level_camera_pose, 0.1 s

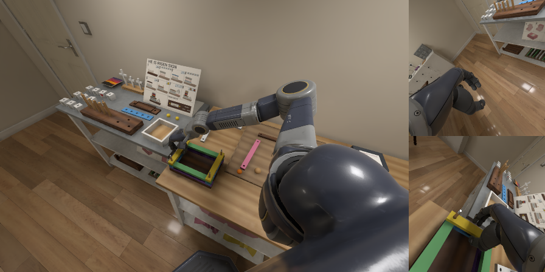R -120 577 460, -2 100 0, -90 -1 44, 32, tips 15 23 124, 24 70 125, 7 70 125, -10 40 66, -22 39 59. L -537 404 -21, 0 100 0, 70 0 -72, 32, tips 15 -23 124, 23 -70 125, 7 -70 125, -10 -40 66, -22 -39 59. Base. Head -34 46. Camera 655, 0 72 69, 100 0 0
R470644365498600500410499544032t500500500i500500500m500500500r500500500l500500500 L366601245500600500570500428032t500500500i500500500m500500500r500500500l500500500 B500500500 E500500

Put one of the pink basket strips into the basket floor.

R470640365497600500411498545032i500501500l500499501 Ll501500499
